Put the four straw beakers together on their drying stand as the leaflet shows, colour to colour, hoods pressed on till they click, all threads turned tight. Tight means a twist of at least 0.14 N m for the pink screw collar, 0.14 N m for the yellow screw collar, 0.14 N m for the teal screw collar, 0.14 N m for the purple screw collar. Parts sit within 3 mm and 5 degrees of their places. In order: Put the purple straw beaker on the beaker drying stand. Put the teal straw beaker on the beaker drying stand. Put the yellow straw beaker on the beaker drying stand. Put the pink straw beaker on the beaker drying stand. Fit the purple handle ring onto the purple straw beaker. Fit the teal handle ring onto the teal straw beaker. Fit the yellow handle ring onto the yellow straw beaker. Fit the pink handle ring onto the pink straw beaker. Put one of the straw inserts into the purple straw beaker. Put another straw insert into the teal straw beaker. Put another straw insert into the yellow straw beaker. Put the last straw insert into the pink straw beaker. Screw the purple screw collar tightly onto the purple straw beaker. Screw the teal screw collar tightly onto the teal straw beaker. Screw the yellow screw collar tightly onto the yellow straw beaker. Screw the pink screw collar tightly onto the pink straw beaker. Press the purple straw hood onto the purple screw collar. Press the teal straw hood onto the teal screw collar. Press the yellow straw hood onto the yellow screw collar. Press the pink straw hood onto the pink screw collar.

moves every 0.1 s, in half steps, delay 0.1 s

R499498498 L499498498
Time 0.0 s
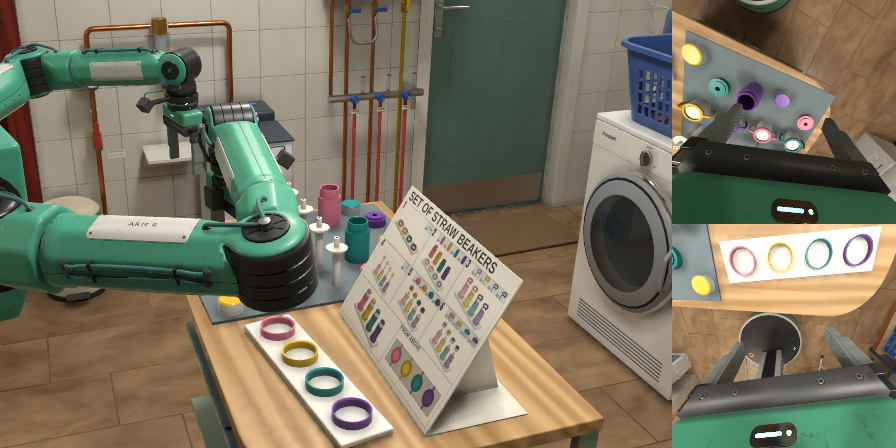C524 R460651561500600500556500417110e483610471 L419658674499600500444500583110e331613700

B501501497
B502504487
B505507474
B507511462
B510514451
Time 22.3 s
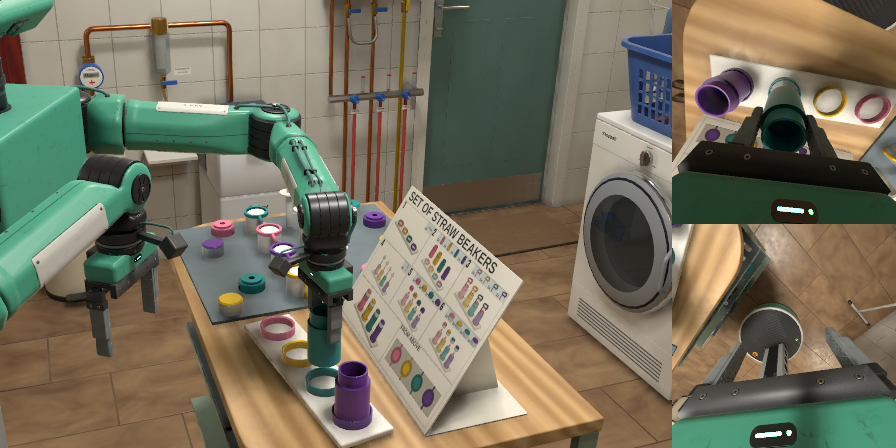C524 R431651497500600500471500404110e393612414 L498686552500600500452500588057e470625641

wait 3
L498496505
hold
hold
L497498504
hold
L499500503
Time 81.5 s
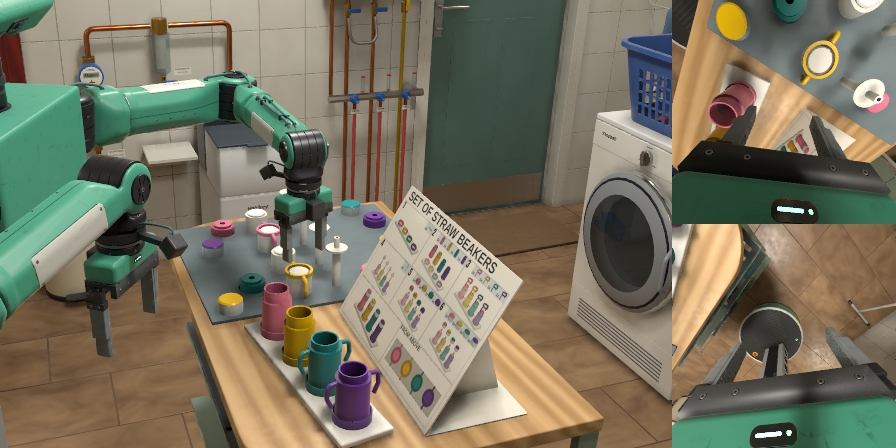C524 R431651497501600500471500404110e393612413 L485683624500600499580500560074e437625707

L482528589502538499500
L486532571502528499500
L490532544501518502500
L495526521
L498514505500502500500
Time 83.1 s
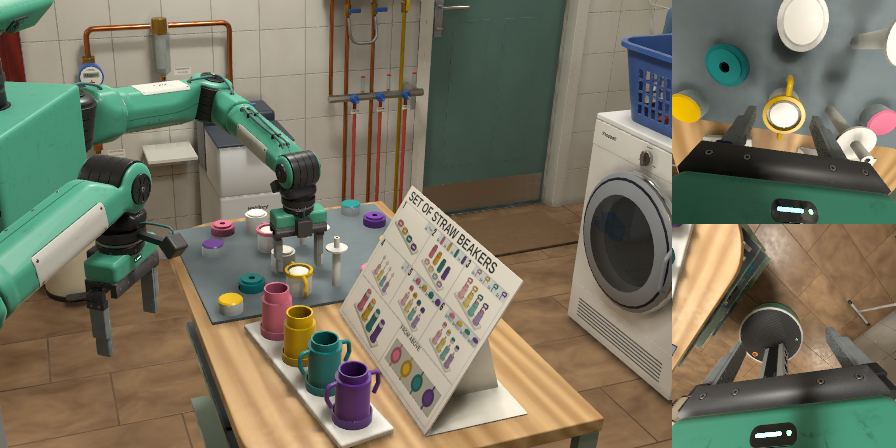C524 R431651497500600500471500404110e393611413 L482702641500600500593501537074e427629714

hold
hold
L500498500
L500498500500500500460
L498498501500500500460
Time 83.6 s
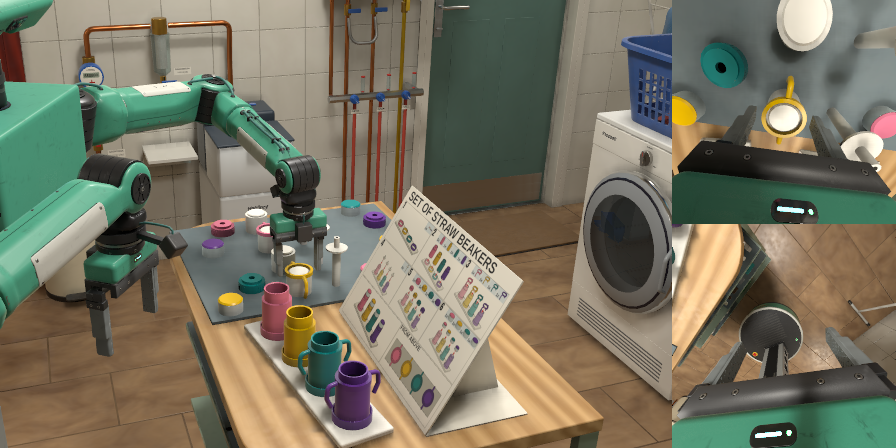C524 R431651497500600500471500404110e393611413 L482703641500600500593500537063e427630714

L498498501500500500460
L497498499500500500490
L497496499500500500490
L498482501500500500490
L500466500
L500446500
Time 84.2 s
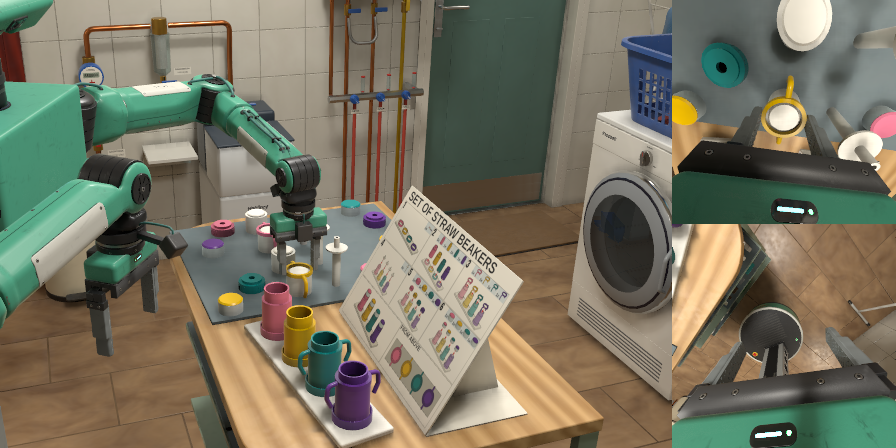C524 R431651497500600500471500404110e393611413 L482701641499600500593501537059e427629714

L498432496502502499500
L499414485502506499500
L499408469500514500500e526466484
L501414443500526500500
L502430424500538500500
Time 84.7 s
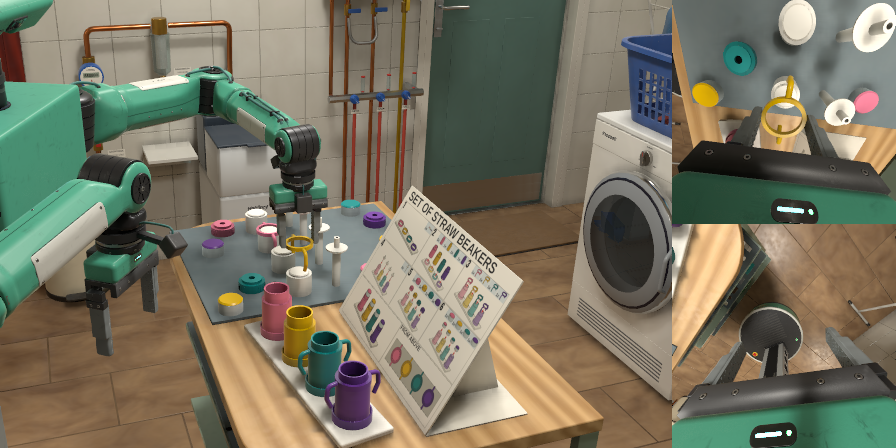C524 R431651498500600500471500404110e393611413 L483684638500600500595500532059e429624713

L504446405500552500500
L504460398500564500500
L504470393500578500500
L504478393500586500500e570490419
L503486392500588500500e568490414
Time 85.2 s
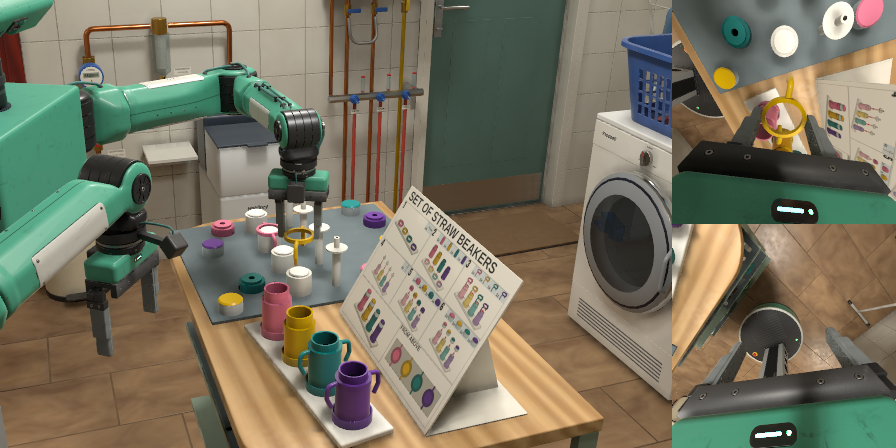C524 R431651497500600500471500404110e393611414 L484671611499600500597501475059e449619694

L503490392499584498500e561494411
L504496393499576498500e554502410
L506502397499566498500e549502408
L505514407500552500500
L503522428500536500500
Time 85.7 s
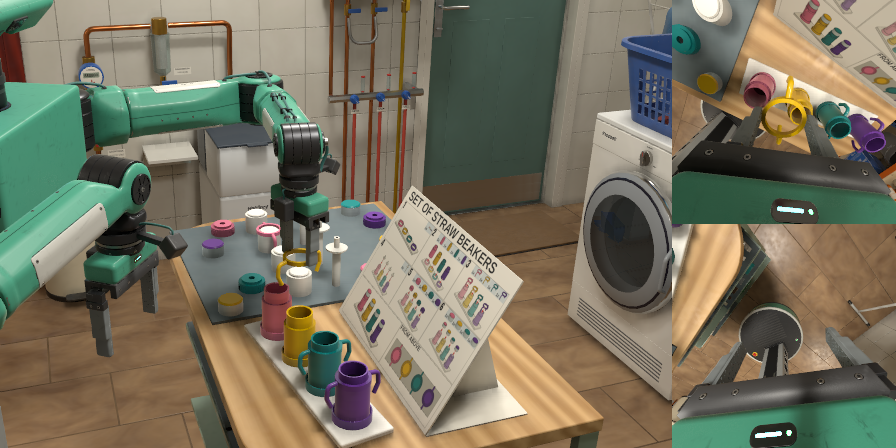C524 R431651497500600500471500404110e393611413 L486669586500600500562501422059e461618675

L500528457499520498500
L500524482499508498500
L499514498
hold
hold
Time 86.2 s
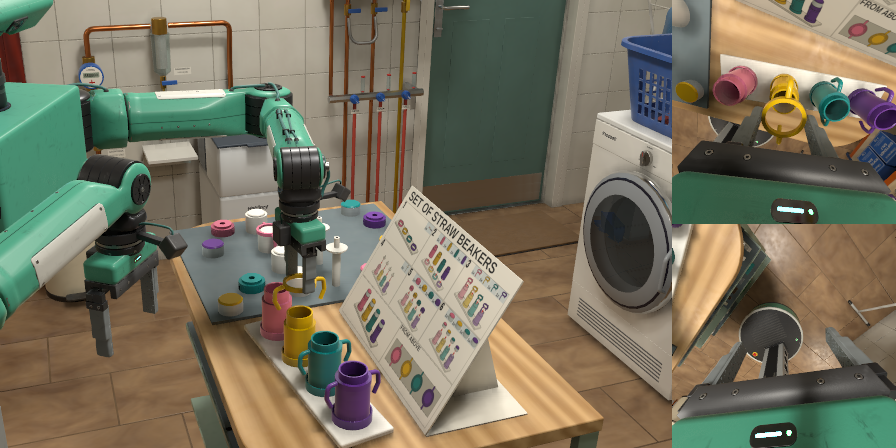C524 R431651497500600500471500404110e393611413 L487675575500600501548501412059e465622665

hold
L496510502
L496524502
L498540501498496501500
L498548501
L496544502500496500500
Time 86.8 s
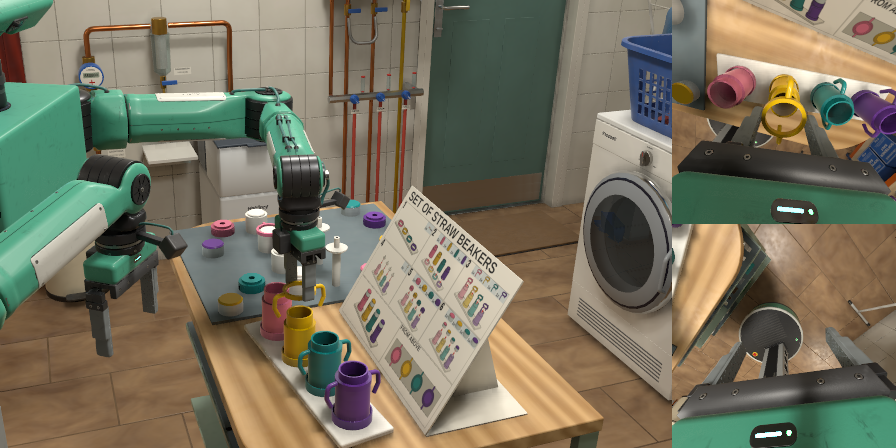C524 R431651497500600500471500404110e392611413 L487682575499600500549500413059e465626665

L498534501
L498524501
L498518501
L498514501499500498500
L498516501
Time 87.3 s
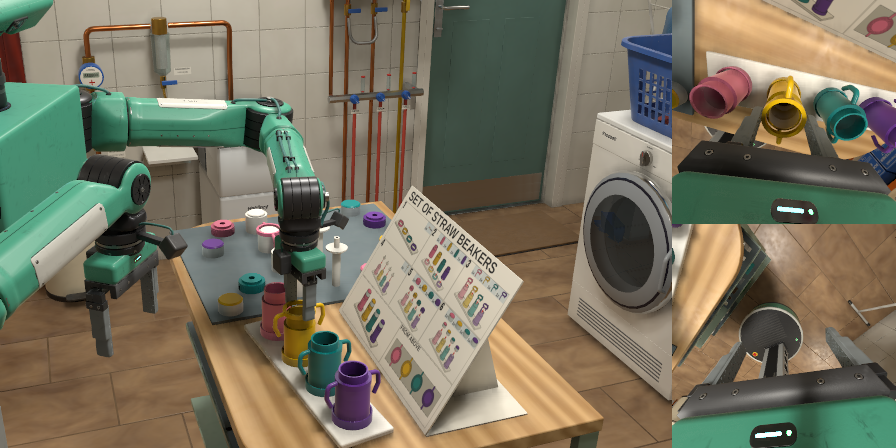C524 R431651497500600500471500404110e393611413 L486689575500600500550500413059e464630665

L496516502e501500497
L497514504e501500497
L499512503
L498514501
L498508501
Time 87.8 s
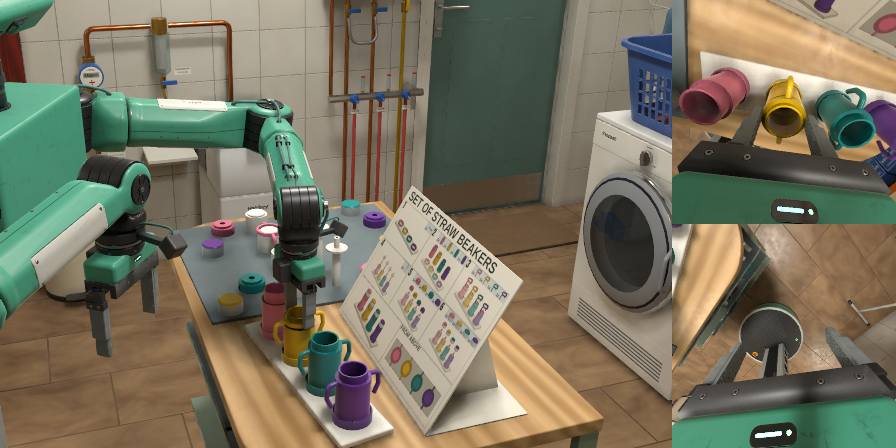C524 R431651497500600500471500404110e393611413 L486694575500600500550500413059e464631665

hold
hold
L499500503500500500515
hold
hold
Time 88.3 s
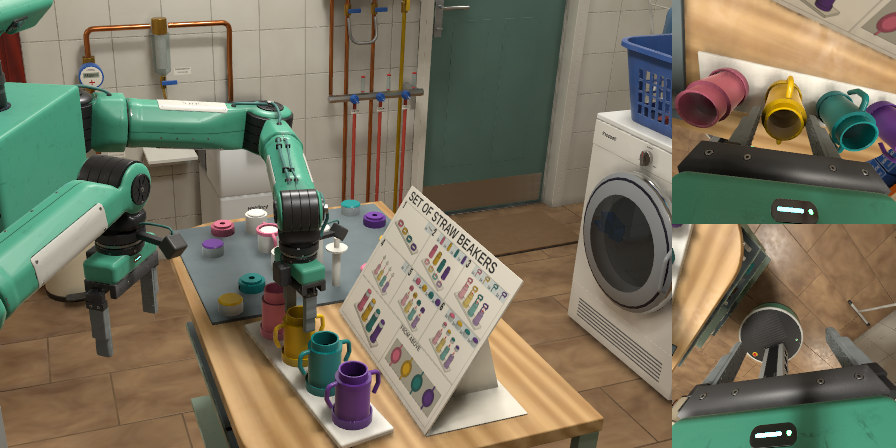C524 R431651497500600500471500404110e393611413 L486695575500600500550500413074e464631665

hold
L496488502
L496472502
L495454512500498500500
L493440529500494500500
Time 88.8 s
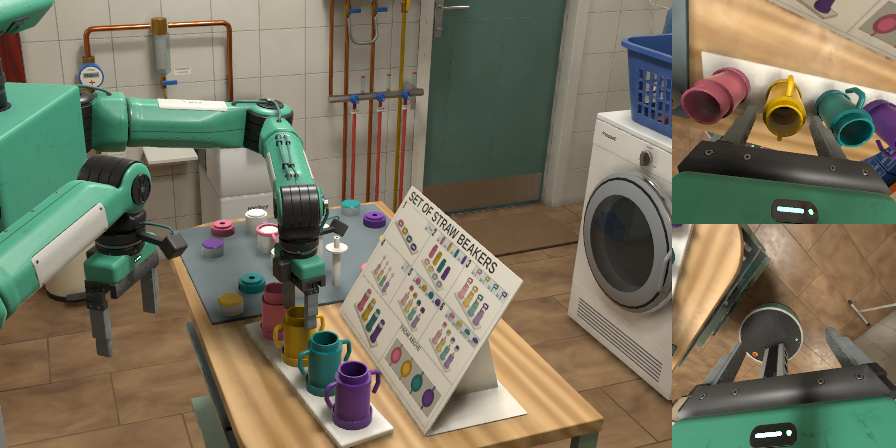C524 R431651497500600500471500404110e393611413 L486690575500600500551500414074e464629666

L488436554500488500500
L481446583500480500500
L478464603500474500500
L477478610498470501500e445488597
L476488612498466501500e439490594
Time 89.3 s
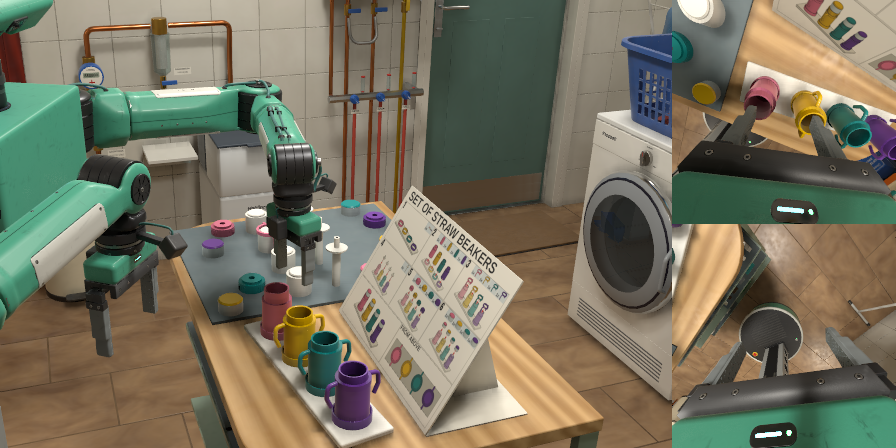C524 R431651497500600500471500404110e393611413 L483679593500600500563500423074e458624680

L474494613500462500500e433494590
L473502612501458502500e425500590
L475502611501454502500e422498583
L476506612500450500500e416502576
L475508611500448500500e412500572
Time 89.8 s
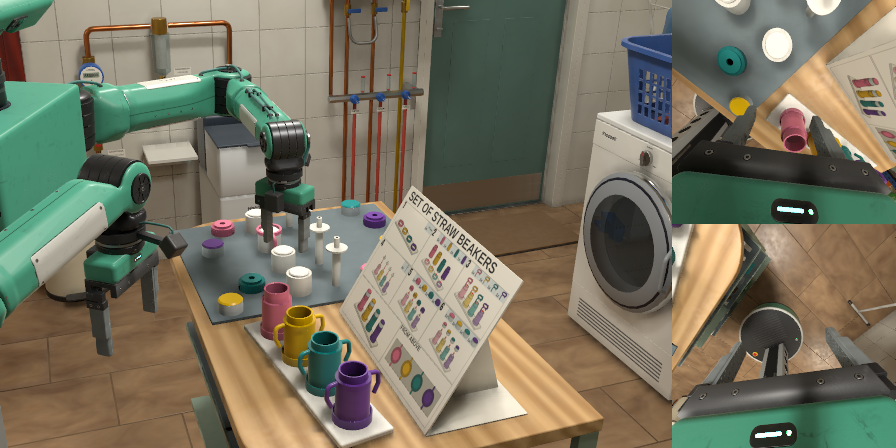C524 R431651497500600500471500404110e392611413 L476678625500600500590500456074e435622709

L477510610500448500500
L476510608501450502500
L475512611501452502500
L476512608500454500500
L477512610500456500500
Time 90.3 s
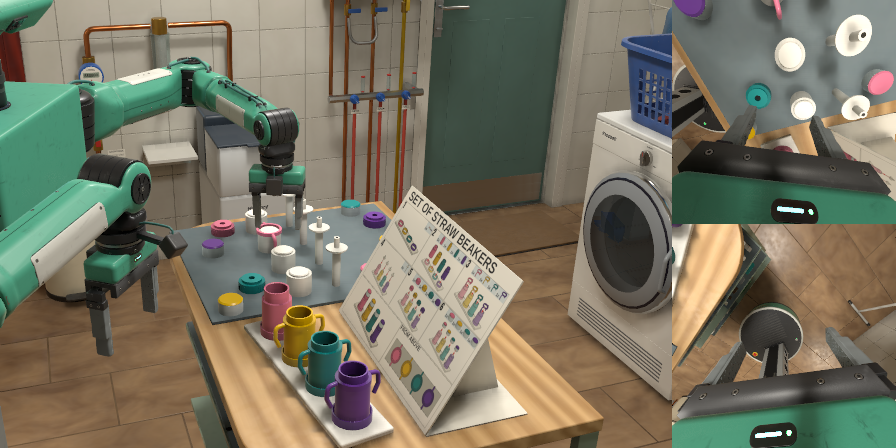C524 R431651497500600500471500404110e393611413 L470682654500600499600500499074e409622724

L474510609500460500500
L475512611502464499500
L476516608502468499500
L478522600501474502500
L480528586501480502500
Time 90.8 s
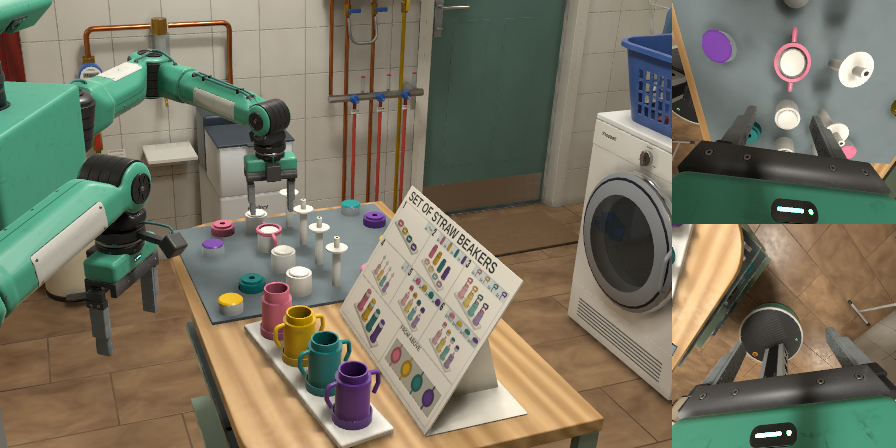C524 R431651498500600500471500404110e393611413 L465685679500600500596500528074e390620730

L486530562500486500500
L492528536502492499500
L496520514502496499500
hold
hold
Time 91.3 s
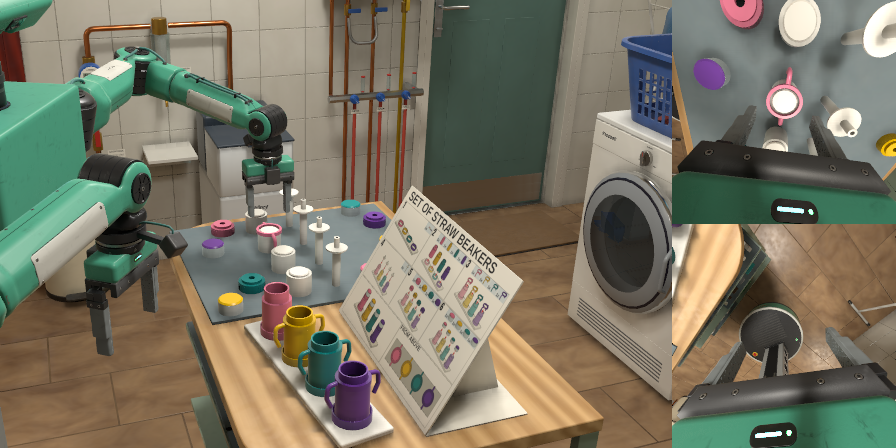C524 R431651498500600500471500404110e393611413 L463692691500600500593500537074e381619732

hold
L497498499
hold
L499498498
L500498496
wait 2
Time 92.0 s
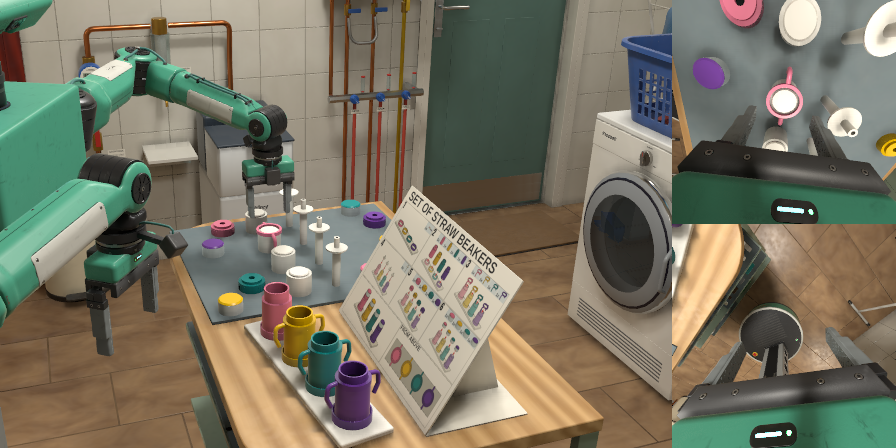C524 R431651498500600500471500404110e393611413 L463692690500600500593500537074e381619732

hold
L496512502
L496526505
L495540507
L497544506
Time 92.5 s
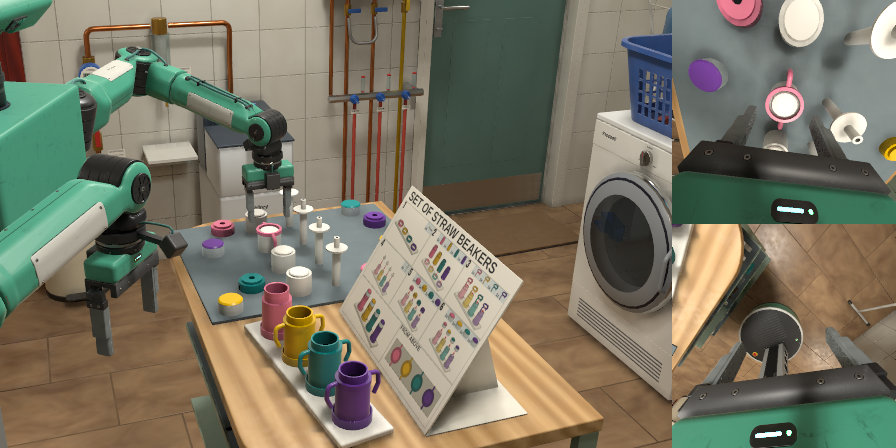C524 R431651498500600500471500404110e393611413 L462697691500600500593500537074e382619732

L497538504
L497524499
L497510499
hold
hold
